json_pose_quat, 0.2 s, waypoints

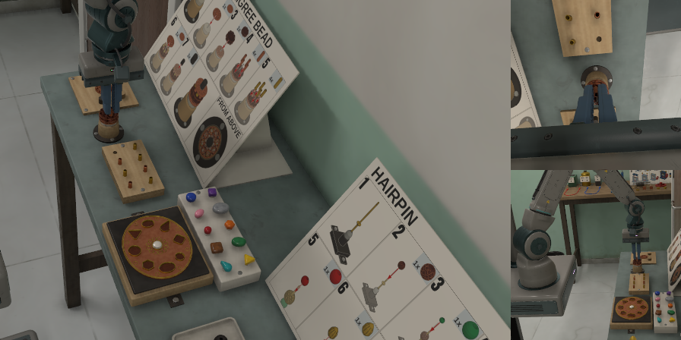R 441 207 86, 0 0 -100, -100 4 0, 6. Base. Camera 105 -792 984, 41 59 -70, 88 -45 15
{"arm": {"position": [0.441, 0.207, 0.086], "rotation": [0.001, 0.695, -0.719, -0.001], "gripper": 0.006}, "base": [0.000, 0.000, 0.000]}

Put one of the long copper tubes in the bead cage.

{"arm": {"position": [0.441, 0.207, 0.078]}}
